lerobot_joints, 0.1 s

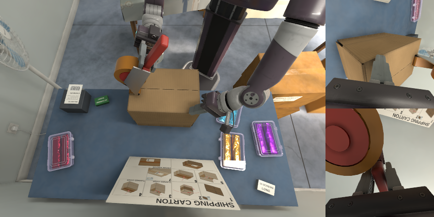R joints -8 29 54 74 -23 -70 -15, 628 -22 428, 87 50 2, -45 80 -40, 29. L joints 11 65 6 73 65 44 135, 612 159 252, 31 -58 -75, 21 -73 65, 0. Torso joints 913. Base. Camera 837 178 825, -28 -20 -94, -55 84 -2
{"right_j1.pos": -8.3, "right_j2.pos": 29.1, "right_j3.pos": 53.9, "right_j4.pos": 73.6, "right_j5.pos": -23.4, "right_j6.pos": -69.5, "right_j7.pos": -14.5, "right_grip.pos": 31, "left_j1.pos": 11.5, "left_j2.pos": 65.4, "left_j3.pos": 5.6, "left_j4.pos": 73.2, "left_j5.pos": 65.3, "left_j6.pos": 43.7, "left_j7.pos": 134.8, "left_grip.pos": 0, "t1.pos": 912.5, "forward.pos": 0.0, "left.pos": 0.0, "turn_left.pos": 0.0}

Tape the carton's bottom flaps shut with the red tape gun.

{"right_j1.pos": -8.2, "right_j2.pos": 29.6, "right_j3.pos": 53.7, "right_j4.pos": 73.4, "right_j5.pos": -23.3, "right_j6.pos": -69.1, "right_j7.pos": -13.3, "right_grip.pos": 0, "left_j1.pos": 11.3, "left_j2.pos": 66.1, "left_j3.pos": 5.7, "left_j4.pos": 72.7, "left_j5.pos": 65.3, "left_j6.pos": 43.2, "left_j7.pos": 134.5, "left_grip.pos": 0, "t1.pos": 911.7, "forward.pos": 0.1, "left.pos": -0.2, "turn_left.pos": 0.0}
